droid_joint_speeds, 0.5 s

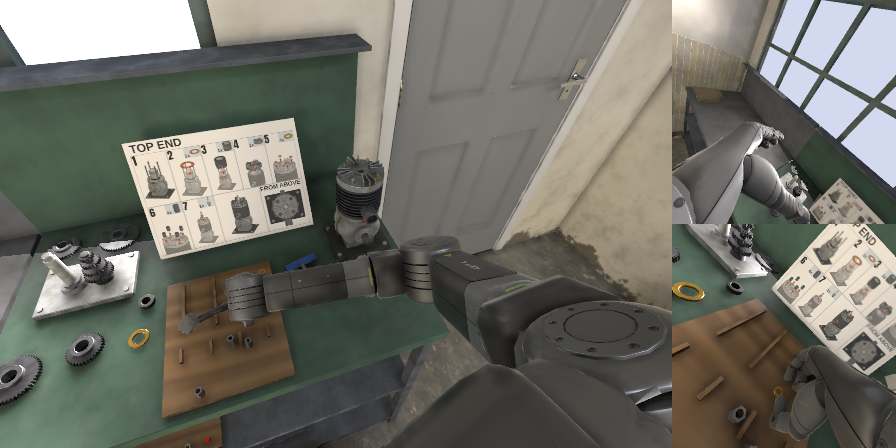R joints 46 26 -77 94 15 -73 75, 478 -74 821, 0 0 -100, 100 -6 0, 13, tips 18 27 107, 17 67 108, 7 44 75, -10 40 66, -22 39 60. L joints 75 118 -16 132 103 -64 107, 281 353 1432, 71 -55 -43, -63 -78 -3, 96, tips 15 12 123, 21 -106 124, 4 -106 125, -13 -107 122, -28 -104 102. Torso joints 379. Base. Head -34 45. Camera 58 -43 1473, 58 -39 -71, -55 -83 0

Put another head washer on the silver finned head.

[-0.03, -0.02, -0.01, -0.06, -0.03, 0.05, 0.01, 0.86, 0.000, 0.000, 0.000, 0.000, 0.000, 0.000, 0.000, 0.000, 0.000, 0.000, 0.000, 0.000, 0.000, 0.000, 0.000, 0.00, 0.00, 0.00, 0.00, 0.00, 0.00, 0.00, 0.00, 0.000, 0.000, 0.000, 0.000, 0.000, 0.000, 0.000, 0.000, 0.000, 0.000, 0.000, 0.000, 0.000, 0.000, 0.000, 0.000, 0.000, 0.000, 0.000, 0.00, 0.00]
